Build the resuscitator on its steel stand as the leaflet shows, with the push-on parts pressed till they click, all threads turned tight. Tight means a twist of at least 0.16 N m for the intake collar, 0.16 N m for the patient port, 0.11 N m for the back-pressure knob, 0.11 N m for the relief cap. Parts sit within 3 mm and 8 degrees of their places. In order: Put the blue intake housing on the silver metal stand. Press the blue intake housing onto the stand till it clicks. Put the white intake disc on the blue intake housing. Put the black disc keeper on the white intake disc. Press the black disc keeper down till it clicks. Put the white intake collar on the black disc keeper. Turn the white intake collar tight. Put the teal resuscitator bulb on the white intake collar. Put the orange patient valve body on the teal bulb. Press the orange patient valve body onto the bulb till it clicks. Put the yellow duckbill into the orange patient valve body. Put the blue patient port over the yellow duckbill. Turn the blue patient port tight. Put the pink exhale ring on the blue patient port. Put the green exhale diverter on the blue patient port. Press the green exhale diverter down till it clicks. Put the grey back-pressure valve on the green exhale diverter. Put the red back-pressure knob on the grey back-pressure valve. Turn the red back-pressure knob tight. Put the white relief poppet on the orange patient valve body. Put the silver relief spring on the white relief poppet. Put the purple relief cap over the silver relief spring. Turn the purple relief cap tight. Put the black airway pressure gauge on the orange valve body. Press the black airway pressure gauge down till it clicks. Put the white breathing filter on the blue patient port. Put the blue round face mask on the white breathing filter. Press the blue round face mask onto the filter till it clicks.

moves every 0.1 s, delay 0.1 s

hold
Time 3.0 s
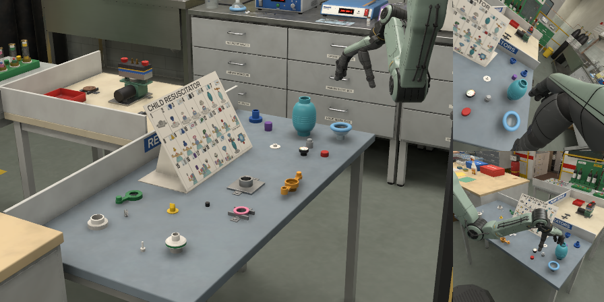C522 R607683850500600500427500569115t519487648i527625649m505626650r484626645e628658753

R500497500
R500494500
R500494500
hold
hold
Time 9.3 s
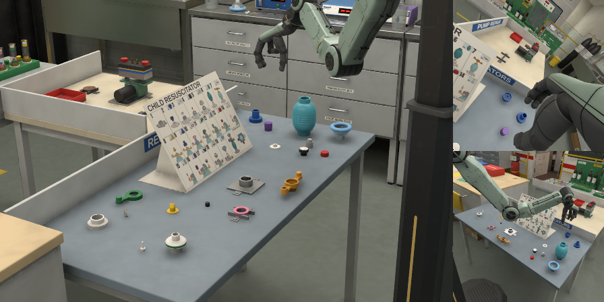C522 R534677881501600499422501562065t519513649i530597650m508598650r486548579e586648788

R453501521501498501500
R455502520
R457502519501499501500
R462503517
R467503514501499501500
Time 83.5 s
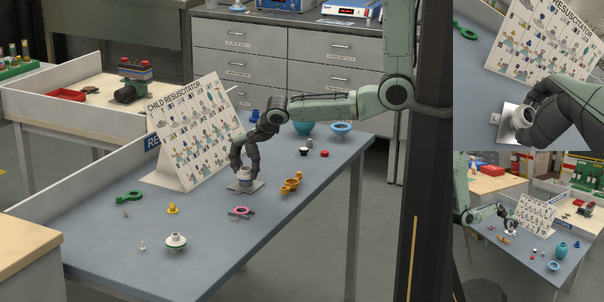C522 R510730768499600500442500581050t520521649i531591650m508591650r487552568e612652726

R499500499500527499500
R499501499500532499500
R499500499500535499500
R499500499500540499500
R499501499500543498500
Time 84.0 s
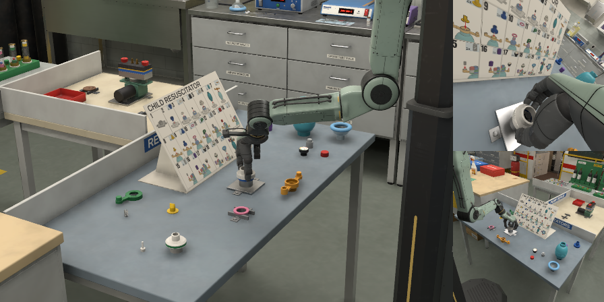C522 R510730768499600499494501600050t520522649i531591650m508591650r487552568e600652729

R498500499500545498500
R498500500500547499500
R499500500500548499500
R499500500499547498500
R499500500499536498500
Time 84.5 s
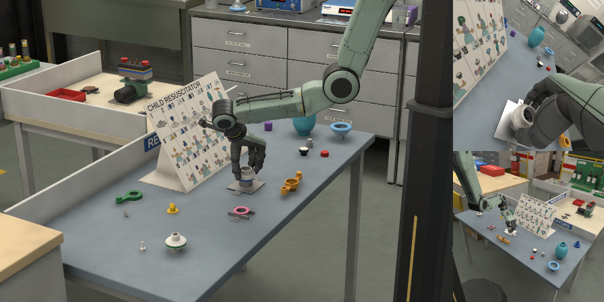C522 R510730768498600501573501568050t520521649i531591650m508591650r487552568e572647732

R499499500499518499500
Rt501515497
hold
R499500500
hold
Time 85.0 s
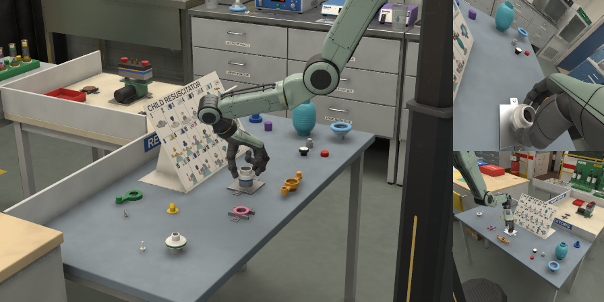C522 R510730768500600500591500540050t520521649i531591650m508591650r487552568e562643736

hold
Rt500507499i500496499m500496499
Rt501500500i500499500m500499500
Rt500499500i500501500m500501500
hold
Rt500499500i500501500m500501500
Rt500499500i500501500m500501500
Rt500497500i500503500m500503500
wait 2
Rr500498504
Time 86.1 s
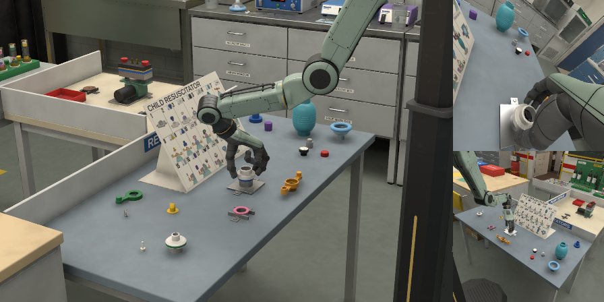C522 R509730768500600500591500541059t520518649i531595650m508596650r487552568e562643736

R501500500500489500500t500498500i499502500m500502500r500499506
R501500500500470500500r500499506
R501500499500457500500r500499506
R501500499500452500500r500498505
R501500500501452501500r500498505
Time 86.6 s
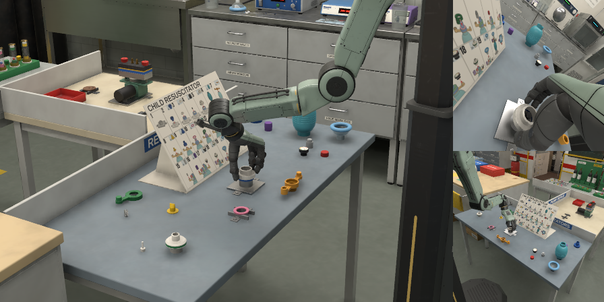C522 R509730768500600499562500578062t520516649i530597650m508597650r487550575e572647732

R501500500501454501500
R501500500500455501500
R501500500500459501500r500500501
R501500500501462501500
R501500500501466501500
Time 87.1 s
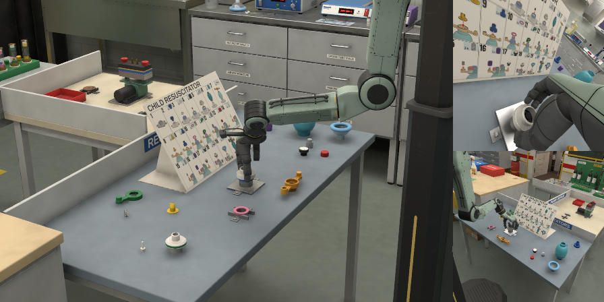C522 R510730768501600500483501599063t520516649i530597650m508598650r487548580e599652729

R501500500500471501500
R501500500500474501500
R500500500500475501500
R501500500500476501500
R500500500500479501500
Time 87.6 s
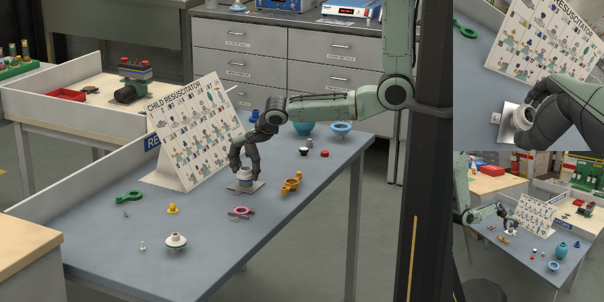C522 R510730768500600500432500573063t520516649i530597650m508598650r487548580e614652725

R501501500500481500500
R500500501500481500500
R500500501499480500500
R500500501499480500500
R500499501500481501500
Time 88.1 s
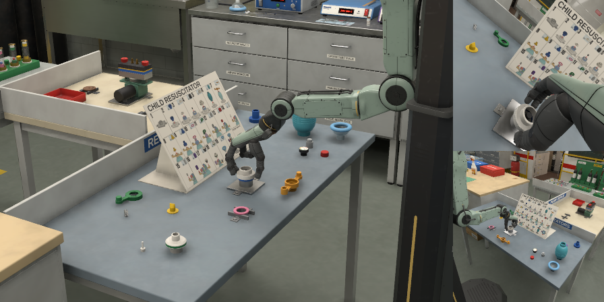C522 R510731768501600500411501546063t520516649i530597650m508598650r487548580e614651723

R500499500500481501500
R500500500500481500500
R500501500500480499500
R501501500500480500500
R500499501500478500500
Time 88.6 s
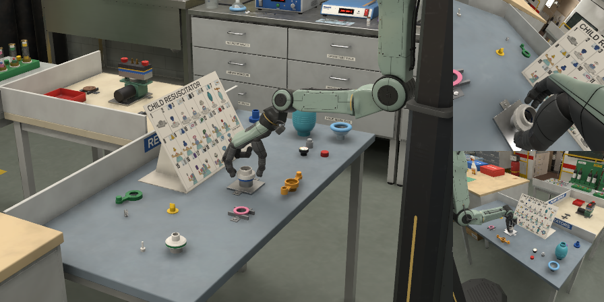C522 R510731768500600500401500510063t520516649i530597650m508598650r487548580e610652724

R500500501500475500500
R500500500500474500500
R500500500500472500500
R500500501500467499500
R500500501500462499500
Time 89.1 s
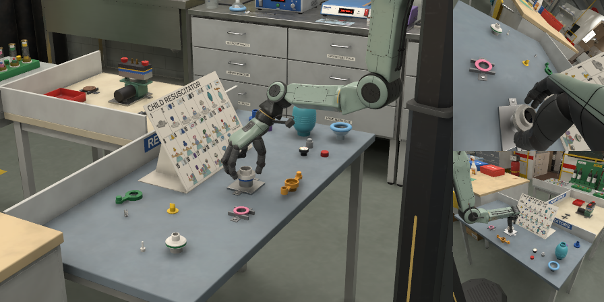C522 R510730768499600501408500461063t520516649i530597650m508598650r487548580e602652730

R499500501499458499500
R500500501499455499500
R500500501500452499500
R500500500500450499500
R499500500500450499500
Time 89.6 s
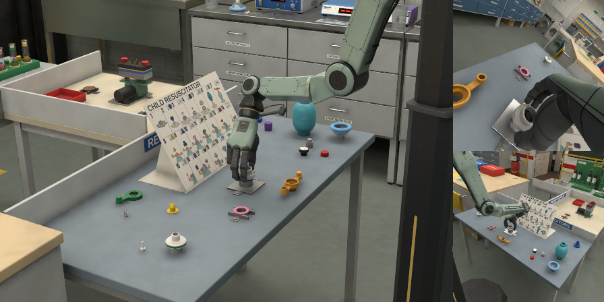C522 R510731769499600500469500405063t520516649i530597650m508598650r487548580e582648746

R499500500500450499500t499500500m500499500
R499500500501450498500t500501500
R500499500501450498500t500506500i500497500m500497499r500500499
R500499499500463499500t500501500i500498500m500498500r500499500
R500499499501483499500t500504500i500498500m500498500r500500499
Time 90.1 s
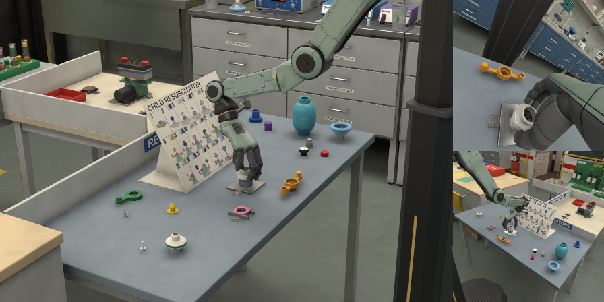C522 R509730769499600499557500418059t520518649i530596650m508596650r487548579e558637754

R501500500501496499500t500498500m501500500r500500501
Rt500499500
Rt500502500i500496500m500496500
Rt500505500i500495500m500495500
Ri500495500
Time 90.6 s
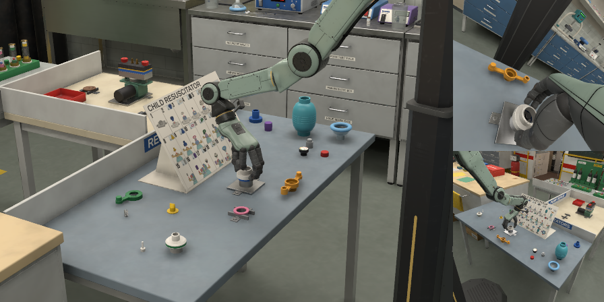C522 R510730769500600500563500422055t520519649i530594650m508593650r487548580e555636754

Rt499500500i501500500m500499500
Rt500505499i500498499m500497499r500500498
Rt500512498i499495499m500495498r500500496
Rt501516498i499493499m500493498
Rr500500496
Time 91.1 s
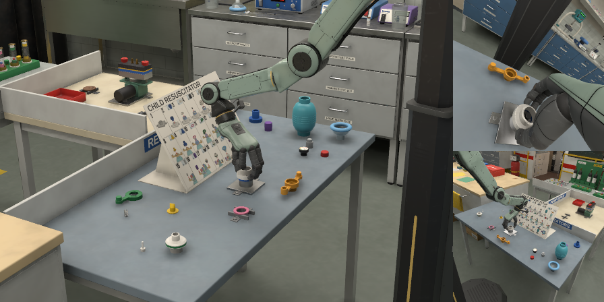C522 R510730769500600500563500422051t520521648i531591650m508591649r487548577e555636754

R500500500500513500500t501515498i499492499m500492499r500500497
R500500500500534500500r500500497
R501500500500547500500r500500497
R501500500500550501500r500501497
R501500500500550501500
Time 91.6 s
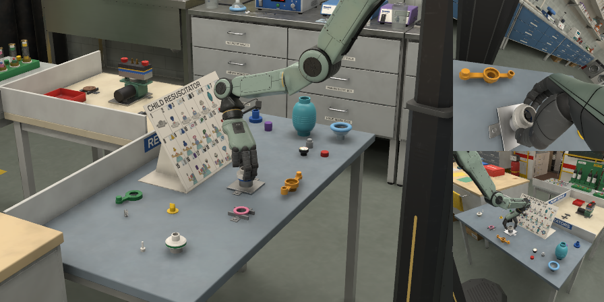C522 R510730769501600500515500401050t520522649i531591650m508591650r487548573e563640754

R501500500500550500500r500501497
R501500500500549500500
R501500499501548501500r500501497
R501500499501546501500
R501500499501543501500
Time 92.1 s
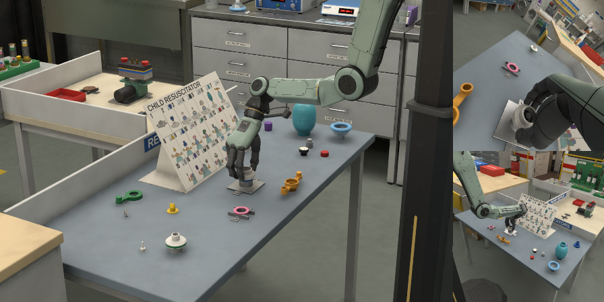C522 R510730769501600500430501429050t519521649i531591650m508591650r487550569e588650742

R501500500501540501500t502515498r500502499
R500500500501535501500
R500500499501529501500
R501500499501527500500
R501500499501526500500
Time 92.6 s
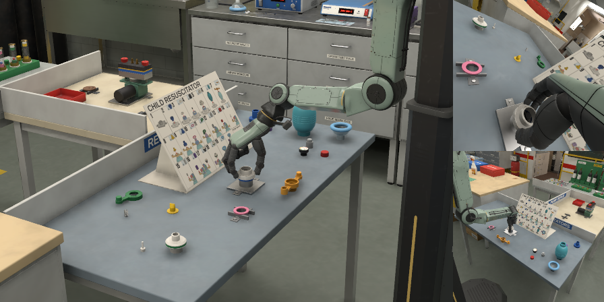C522 R510730768500600500401500489050t519521649i531591650m508591650r487552567e605652727

R500500499501523500500
R501500499501520500500
R501500500501519500500
R500501500500519500500
R500501499500519500500
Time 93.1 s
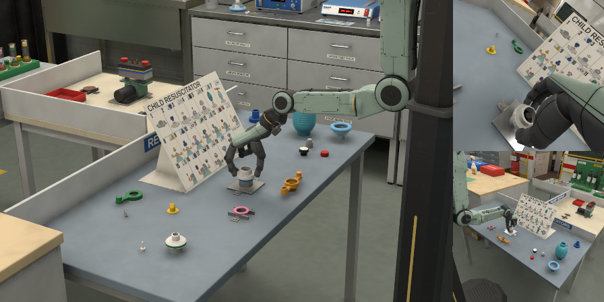C522 R510730768500600500405500530050t519521649i531591650m508591650r487552567e612652723

R501500499501519500500
R500500499501519500500
R500500499501519499500
R500500499500519499500t503515498m499492498
R500500499500520500500
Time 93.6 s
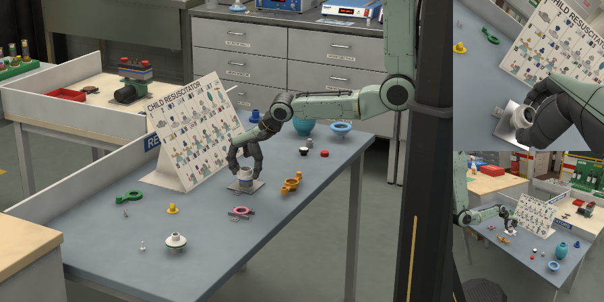C522 R510731768500600499424500566050t519522649i531591650m508591650r487552567e614652724

R500500499500522500500
R500500499501523499500
R500500499501524499500
R500500500500525499500
R500500500500529499500
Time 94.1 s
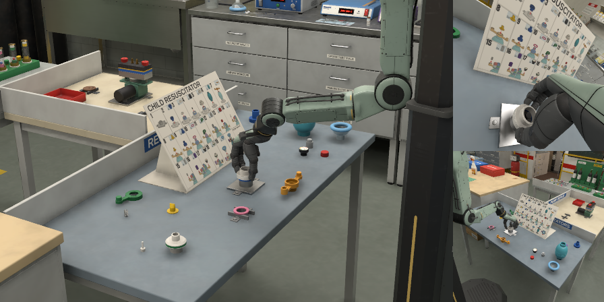C522 R510731768499600500456500590050t520522649i530591650m507591650r487552567e610652727

R499500499500534499500
R499500499500537499500
R499500500500540499500
R499500500500544499500
R499500499500546498500
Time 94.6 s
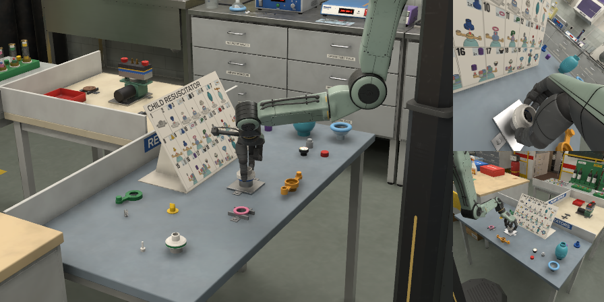C522 R510731768499600500523500597050t521522649i530591650m507591650r487552567e593652729

R499500500499547498500
R499500500499548499500
R499500500499547499500t500515497
R499500500499531499500
R499499500499512499500
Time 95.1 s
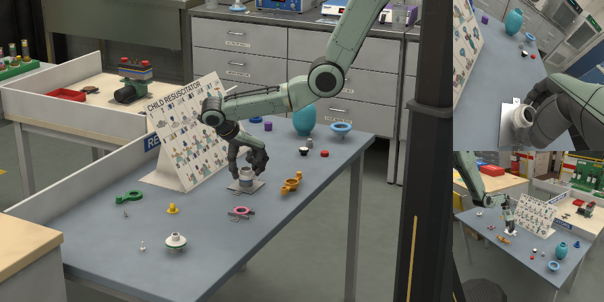C522 R510731768499600501590500543050t520522649i530591650m507591650r487552567e563643736

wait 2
Rt501509499i500495500m501495499
R500500500t500501500i500499500m500499500
Rt500499500i500501500m500501500
hold
Rt500499500i500501500m500501500
Ri500501500m500501500
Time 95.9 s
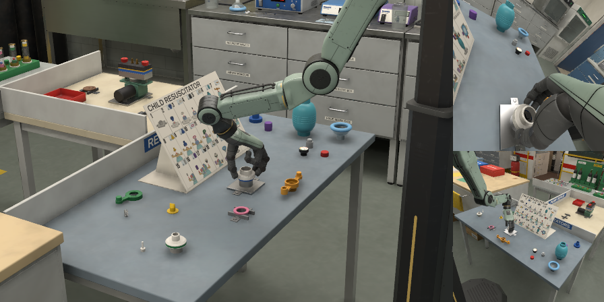C522 R510731768500600500591500541054t520520649i531593650m507593650r487552567e562643736

Rt500497500i500503500m500503500
Rm500503500
Rr500499501
Ri499500500r500498506
R500500500500493500500t500497500i500501500m500502500r500497508
R500500500500474500500r500497508
R501500499500459500500t500498500m501501500r500499506
R502500499500453500500i500501500r500500504
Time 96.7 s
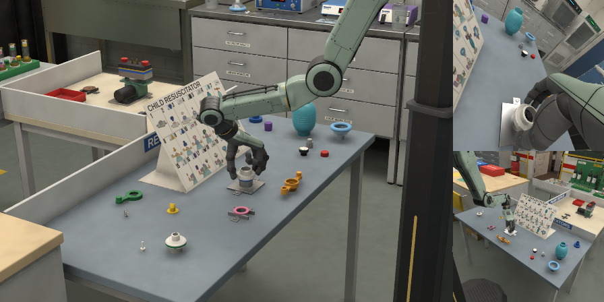C522 R509731768500600499578500563062t520515649i531596650m508597650r487549576e571647733

R501500499501452500500r500500503
R501500500501453501500
R501500500500455501500
R501500500500457501500
R501500500500461501500
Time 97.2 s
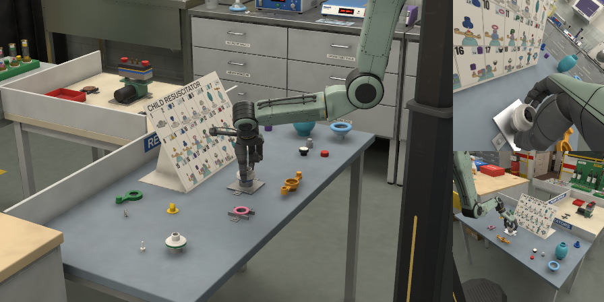C522 R510731768501600499509501600063t520515649i531597650m508597650r487548579e594652729

R501500500500466501500
R500500500501469501500
R500500500500473501500
R501500500500476501500
R501500501500478501500
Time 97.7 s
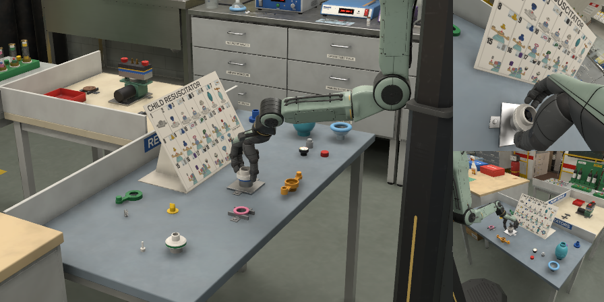C522 R510731768501600500448501585063t520515649i531597650m508597650r487548579e610652727

R500500501500479501500
R500500500500479501500
R501500500500480500500
R500500501500481500500
R500500501500481500500
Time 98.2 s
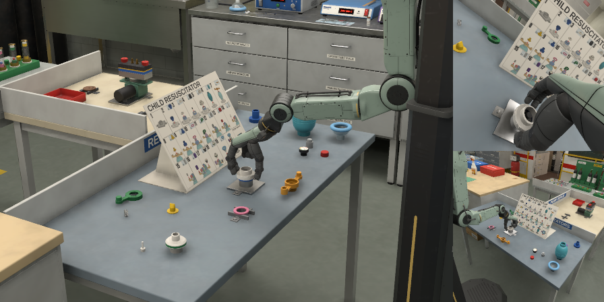C522 R510731768501600500418500557063t520515649i531597650m508597650r487548579e615651724

R500500500500480500500
R500500500499480500500
R500500501499480500500
R500500501500479500500
R500500500500479500500
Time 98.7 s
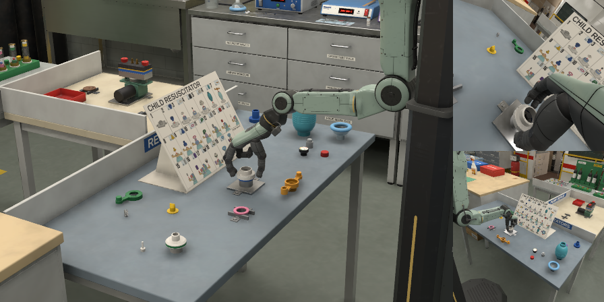C522 R510731768501600500403501523063t520515649i531597650m508597650r487548579e612652723

R500500500500478501500
R501500500500478500500
R500500501500474500500
R500500501500469500500
R500500501500467499500
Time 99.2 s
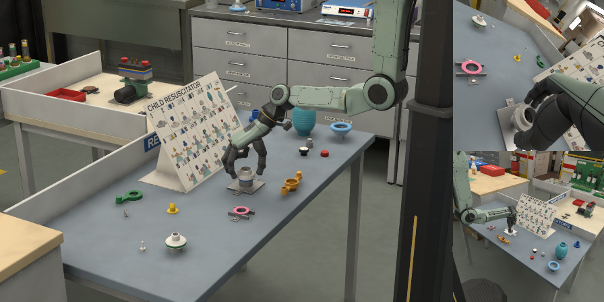C522 R510731768500600500402500479063t520515649i531597650m508597650r487548579e604652728

R499500501500464499500
R499500501499459499500
R500500501499455499500
R500500501500452499500
R500500500500450499500
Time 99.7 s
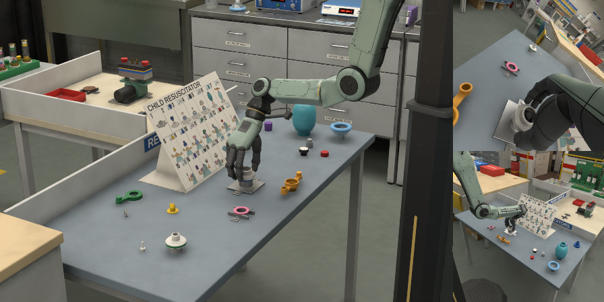C522 R510731769499600500442500418063t520515649i531597650m508597650r487548579e586650743

R499500500500449499500
R499500500500449499500t500502500i500498500m500498500
R500499500501449498500t500506500i500497500m500497499
R500499499501453498500t500502500i500499500m500499500
R500499499500470499500
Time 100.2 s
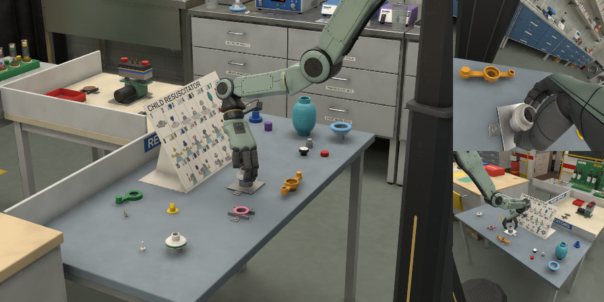C522 R510731769499600500542500409058t520518649i531595650m508595650r487548579e558637754

hold
hold
R500500501501500499500t500501500i500498500m500498500
Rt500504500i500495500m500495500
Rm500495500
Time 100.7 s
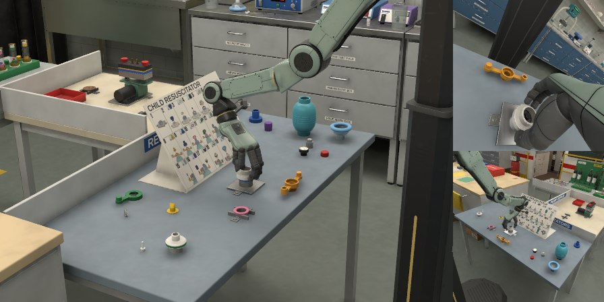C522 R510730769500600500557500418059t520517649i531595650m508595650r487548579e556636754

Rt500504500i500495500m500494500
Rt500502500i500499500m500498499
Rt500510499i499495500m499495499r500500498
Rt501518497i499492499m499492497r500500496
R500500500t501521496i499490498m499490497
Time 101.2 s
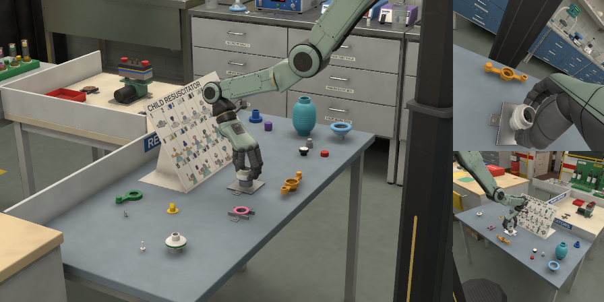C522 R510731769500600500557500418052t520520649i531592650m508592650r487548578e555636754

R500500500500504500500t501521496i499489498m500489497r500500496
R500500500500522500500i499489498r500500497
R501500500500540500500r500500497
R501500500500548501500r500501497
R501500500500551501500
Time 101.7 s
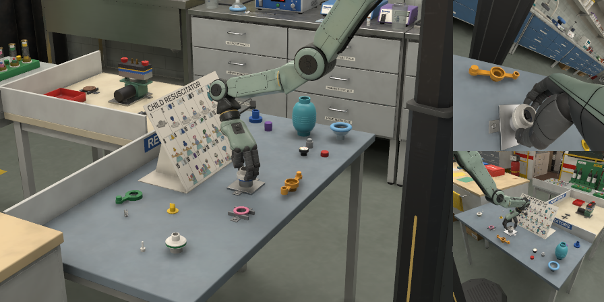C522 R510731769501600500529500404050t519522649i531591650m508591650r487548573e562639755

R501500500500551501500r500501497
R501501499500550501500
R500501499500548500500t502521496r500501497
R500500499500547500500
R501500499501543501500
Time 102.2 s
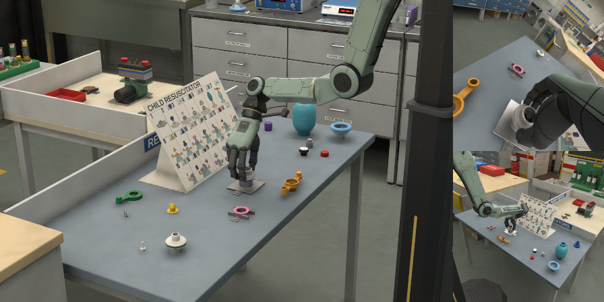C522 R510731769501600500439500421050t519521649i531590650m508591650r487550569e587650743

R501500499501538501500t503521496r500501499
R500500499501534501500
R500500499501532501500
R500500499501528500500
R500500499501524500500
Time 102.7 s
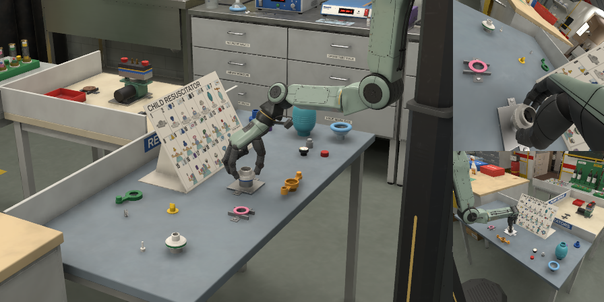C522 R510731768500600499402500481050t519521649i531590650m508591650r487551567e604652728

R500501499501522500500
R500500499501522500500
R501500499501521500500
R500500499501520500500
R500500499501519500500
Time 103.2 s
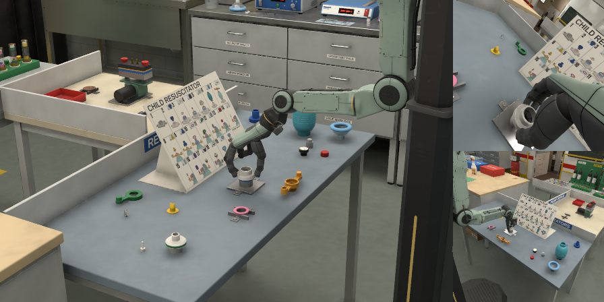C522 R510731768500600499403500525050t519522649i531590650m508591650r487551567e612652723

R500500499501519500500
R500500499500519500500
R500500499500519500500
R500501499501520499500
R500500499501520499500t504521496
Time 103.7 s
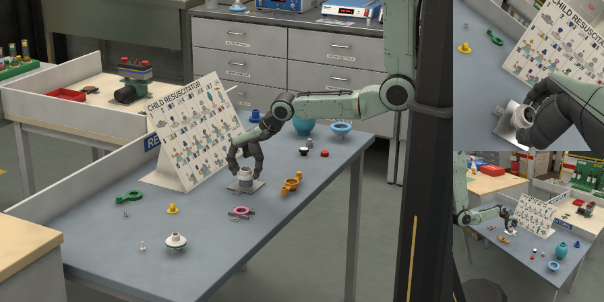C522 R510731768500600499419500559050t519522648i531590650m508591650r487551567e615651724

R500500499501520499500
R500501499500521499500
R500500499500522500500
R499500499501525500500
R499500499501529499500
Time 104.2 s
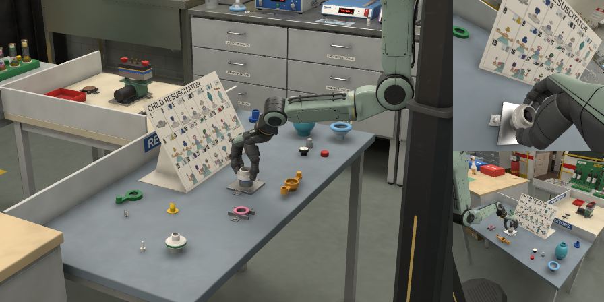C522 R510731768499600499449500586050t519522648i531591650m508591650r487551567e611652726

R499500499500531499500
R499500499500534499500
R499500499500538498500
R499500500500541498500
R498500500500545499500
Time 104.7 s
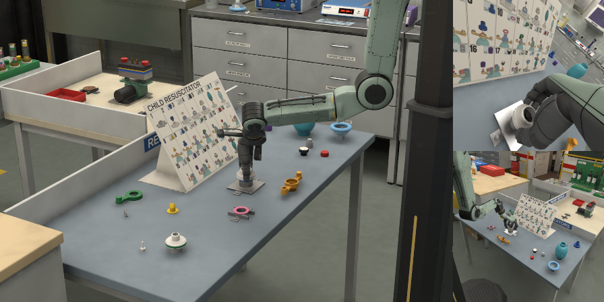C522 R510731768499600500509500600050t520522648i531591650m508591650r487551567e595652729

R499500500500546499500
R500500500500532498500
R501499499499513498500t506520497
R501499499
Rt508520497m500488498
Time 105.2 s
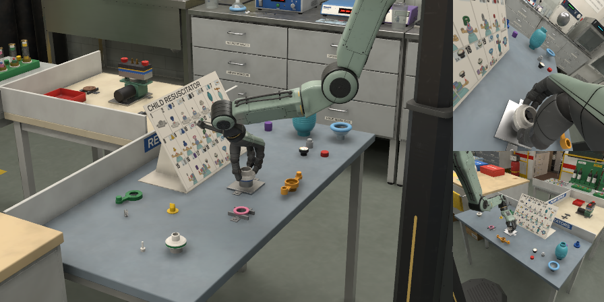C522 R509731768499600500565500576049t517522648i532590650m509592650r487551567e574648732

Rt507517497i498491499m500490498
Rt502507499i499496499m500496499
Rt499500500i500500499m499500500
Rt499500500i500501500m499501500
Rt500499500m500501500
